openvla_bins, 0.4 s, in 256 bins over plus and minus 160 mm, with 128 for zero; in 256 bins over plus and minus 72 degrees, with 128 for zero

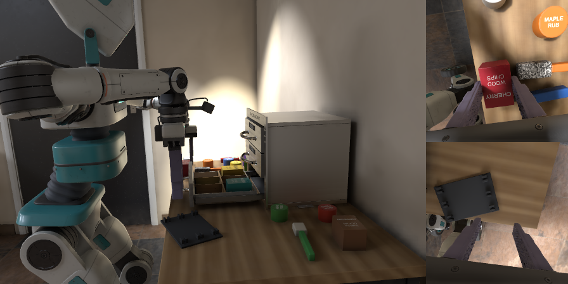R -86 114 759, 4 98 19, 8 19 -98, 63. L -130 95 1386, 4 98 19, 100 -5 8, 55. Base. Camera 417, -4 -98 -20

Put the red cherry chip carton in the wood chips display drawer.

128 128 128 128 128 128 125 154 102 95 128 111 119 101 128 128 128
